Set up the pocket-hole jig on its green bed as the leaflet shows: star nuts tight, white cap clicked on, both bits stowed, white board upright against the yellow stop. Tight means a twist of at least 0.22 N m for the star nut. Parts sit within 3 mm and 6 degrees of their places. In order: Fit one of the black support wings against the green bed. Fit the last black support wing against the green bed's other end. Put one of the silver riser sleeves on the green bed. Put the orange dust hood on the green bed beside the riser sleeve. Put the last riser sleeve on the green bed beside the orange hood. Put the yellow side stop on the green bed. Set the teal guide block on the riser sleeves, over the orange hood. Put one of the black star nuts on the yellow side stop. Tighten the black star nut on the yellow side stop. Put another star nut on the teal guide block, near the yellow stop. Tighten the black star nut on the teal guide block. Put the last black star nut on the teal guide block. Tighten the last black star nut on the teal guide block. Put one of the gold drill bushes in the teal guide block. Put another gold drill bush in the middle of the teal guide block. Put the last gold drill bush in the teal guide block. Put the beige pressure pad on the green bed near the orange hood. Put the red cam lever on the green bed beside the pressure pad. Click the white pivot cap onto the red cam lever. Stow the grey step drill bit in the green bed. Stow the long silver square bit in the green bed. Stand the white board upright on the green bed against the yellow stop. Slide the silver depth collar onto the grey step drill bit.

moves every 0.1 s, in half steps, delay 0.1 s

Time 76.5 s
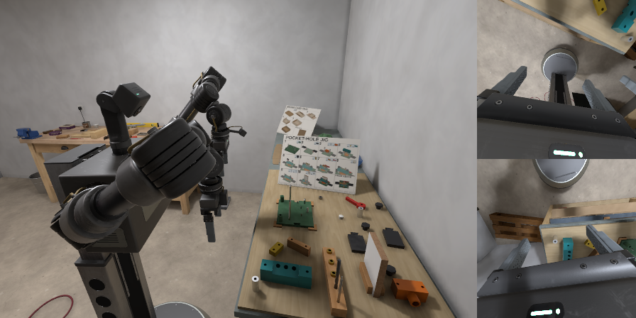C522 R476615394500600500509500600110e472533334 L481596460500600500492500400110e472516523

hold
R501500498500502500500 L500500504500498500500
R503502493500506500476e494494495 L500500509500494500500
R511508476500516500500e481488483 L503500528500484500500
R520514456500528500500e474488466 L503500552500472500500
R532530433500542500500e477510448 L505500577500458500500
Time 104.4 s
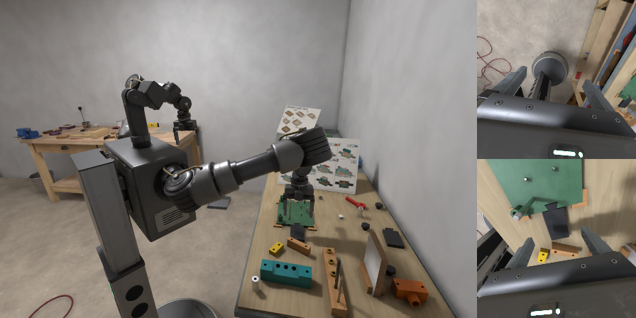C522 R555649450497599488597500477092e548557402 L430596546500600500596500473110e371520570

hold
hold
R500500500
hold
hold
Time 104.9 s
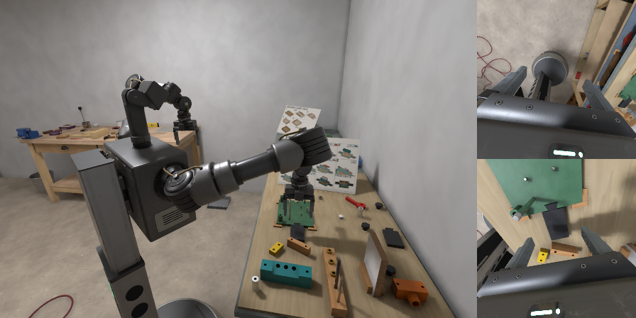C522 R555649450497599488597500477092e548557403 L430596546500600500596500473110e371520570

hold
R500496500 L500498500
R500488500e500488500 L500488500e500488500
R500476500e500476500 L500476500e500474500
R500462500e500462500 L500460500e500460500
R498450499e500454500 L498450499e498454499
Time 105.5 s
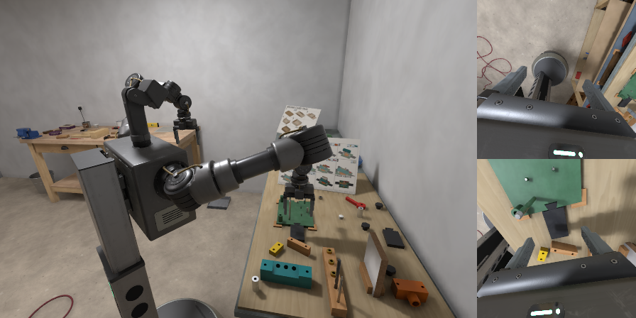C522 R555646450497599488597500477092e548553403 L431593546500600500596500473110e371516569

R498442499e499448497 L498442499e497450497
R500446500e498448499 L498446499e499450497
R500448500e498450499 L500448500e501450498
R500450500e500452500 L500452500e500452500
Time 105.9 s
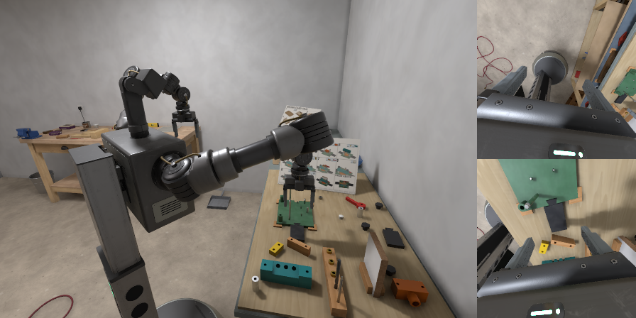C522 R555636450497599488597500477092e548543402 L430583546500600500596500473110e371507569

R500454500e500454500 L500454500e502454501
R500456500e500454500 L500456500e502454501
R500454500e500454500 L500454500e500454500
R500454500e500454500 L500456500e500454500
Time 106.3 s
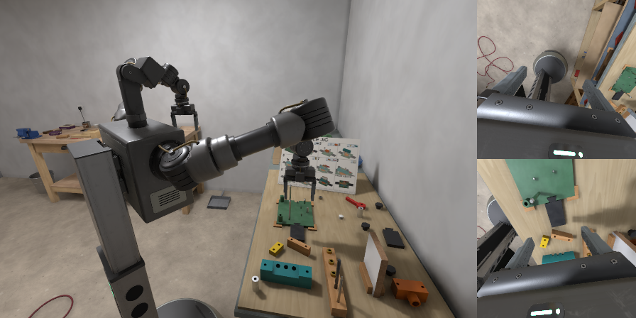C522 R555627450497599488597500477092e548534402 L430574546500600500596500473110e371498569

R500454500e500454500 L500454500e500454500
R498456499e500454500 L500454500e502454501
R498454499e500454500 L500454500e500454500
R500454500e500454500 L498454499e500454500
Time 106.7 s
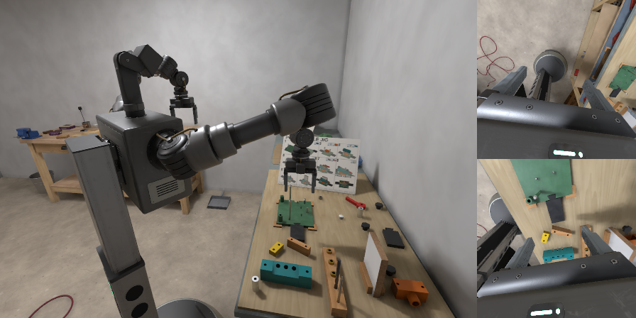C522 R555618450497599488597500477092e548526402 L430565546500600500596500473110e371489569

R500454500e500454500 L498454499e500454500
R500454500e500454500 L498454499e502454501
R500460500e502458501 L500460500e503456503
R500470500e504464502 L500470500e505462504
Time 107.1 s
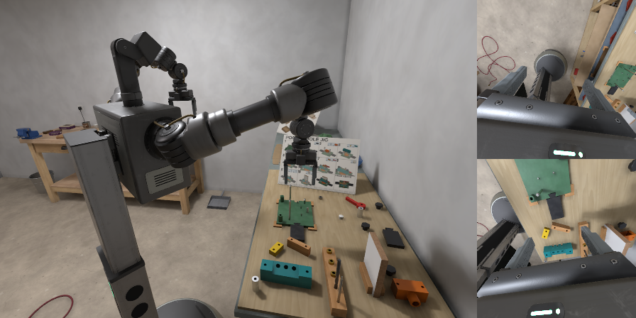C522 R555609450497599488597500477092e548517402 L430556546500600500596500473110e371481569

hold
R500496500
hold
hold
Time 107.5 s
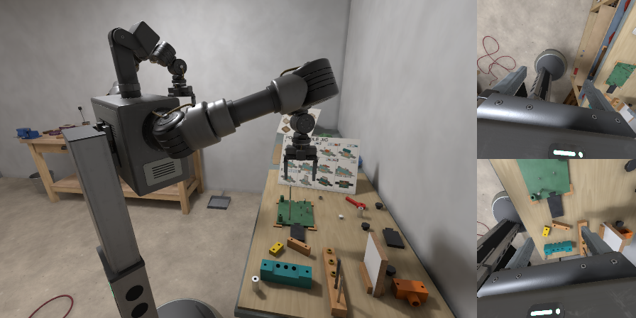C522 R555607450497599488597500477092e548515403 L430554546500600500596500473110e371478570

hold
hold
B506500507
B517500523
R502500505 B531501542
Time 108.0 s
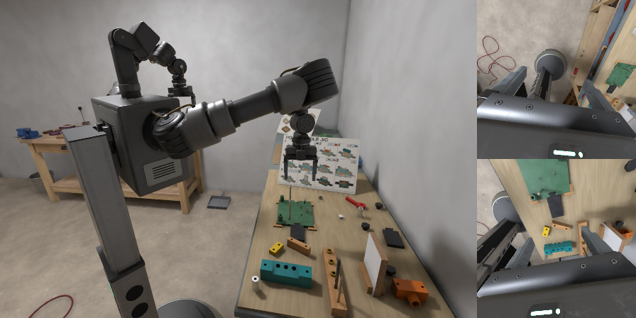C522 R556607452498599488598500478092e551515408 L430554546500600501597500474110e370478571

L506504511 B543502557
R505504518 B550503565
L501504512 B552503568
B549503564
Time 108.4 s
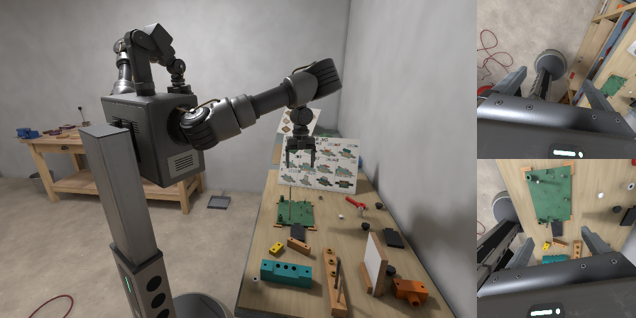C522 R565607490499599488600500494092e568514448 L425554563500600500600500490110e361478576

B540502552
B529501537
R497494488 B515501519
R500496489 L500496491
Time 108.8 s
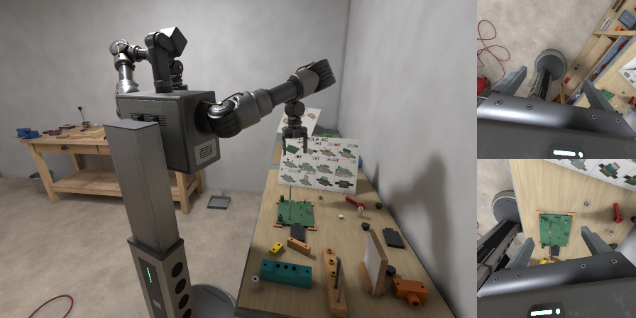C522 R567607524501599487600500508092e575514476 L418554576500600500600500504110e355478579

R501498487 L502496490
hold
hold
L499502506
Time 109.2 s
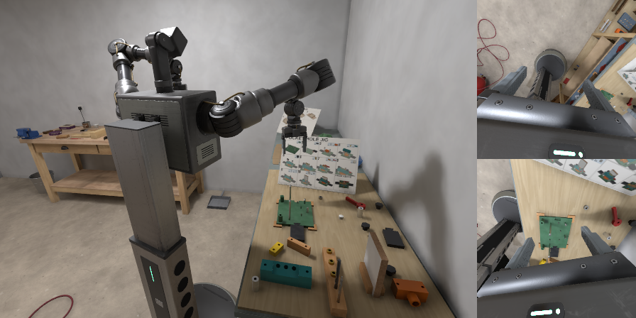C522 R567607521501599488600500508092e575514475 L419554574500600501600500504110e355478579

hold
hold
hold
hold
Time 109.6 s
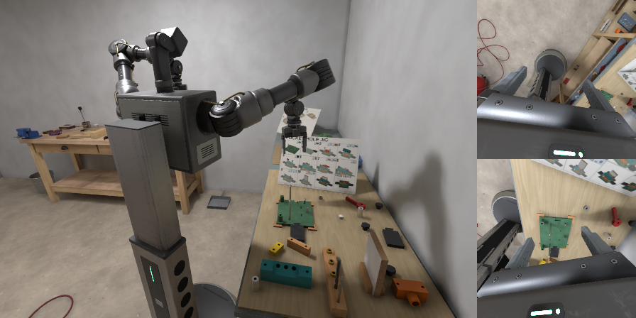C522 R567607522501599488600500508092e575514475 L419554575500600500600500504110e355478579

hold
hold
R503502497
R509506489500502500500
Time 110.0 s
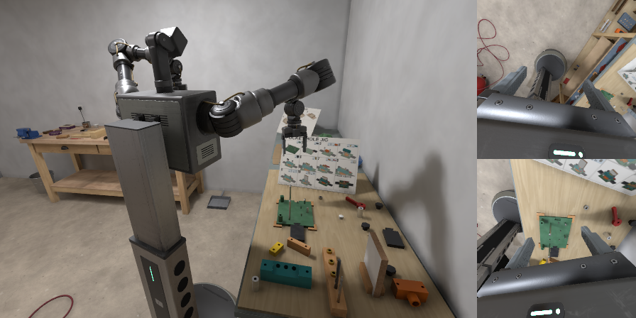C522 R567607522501599488600500508092e575515475 L419554575500600500600500504110e355478579

R525516470503504499500
R544528447505506498500
R566542422507510499500
R582550406510512498500
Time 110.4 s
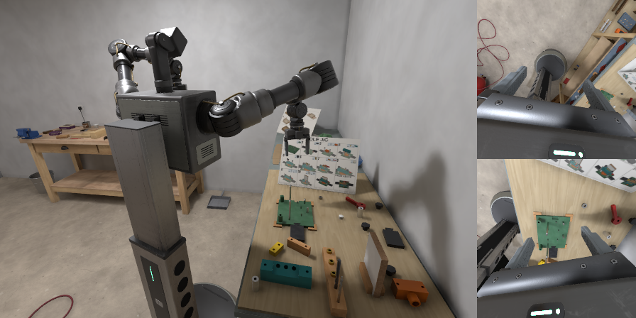C522 R574611513502600490600499505092e579518465 L418554575500600500600500504110e355478579

R591556396510514498500
R593558393510514498500e518544379
R592558395510514498500e510552381
R592558395510514498500e503558387
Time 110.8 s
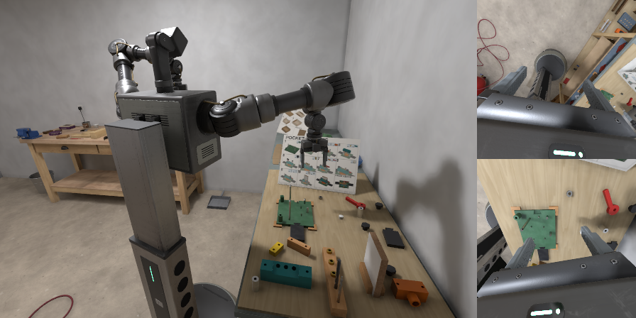C522 R590621496502600496600498496092e583527442 L419554575500600500600500504110e355478579

R593558393510514498500e497568391
R595558392508514497500e491558404
R595560392510514498500e488552415
R594558394510514498500
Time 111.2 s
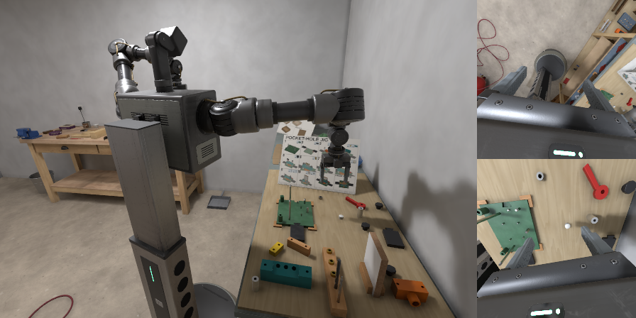C522 R610634474502600502599498486092e582539424 L419554575500600500600500504110e355478579

R592556395510514498500
R592556395510516498500
R591556396510514498500
R589554402510514498500
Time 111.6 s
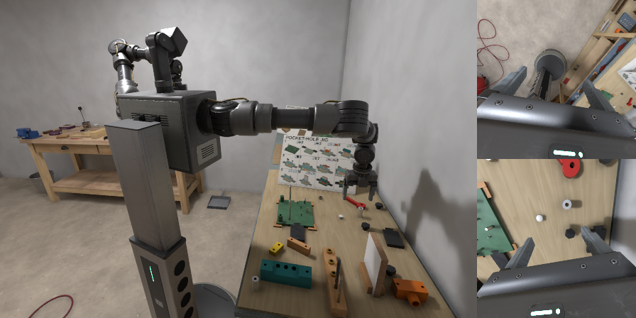C522 R627645453503600508597499476092e581545417 L419554575500600500600500504110e355478579

R579548413508512497500
R569542426507510499500
R553534445507508499500
R540530461
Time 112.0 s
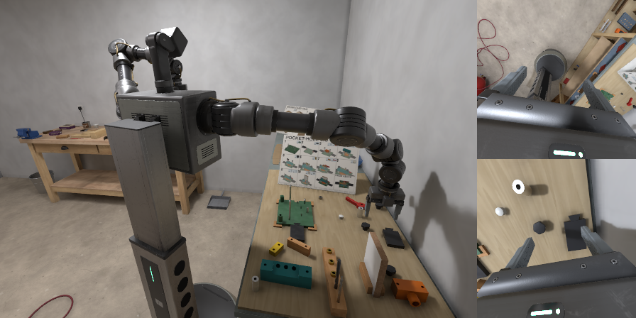C522 R641653438504599513595500470092e582552423 L419554575500600500600500504110e355478579

R523532478503504499500
R512534488
R504528495
R503518499
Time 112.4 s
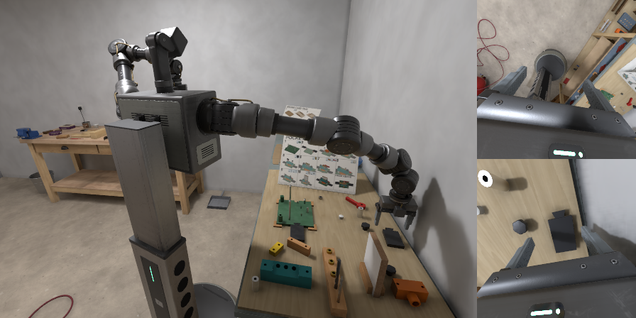C522 R644659435504599514595500468092e581559428 L419554575500600500600500504110e355478579

R502508501
hold
hold
R500504500
R501512498501502498500
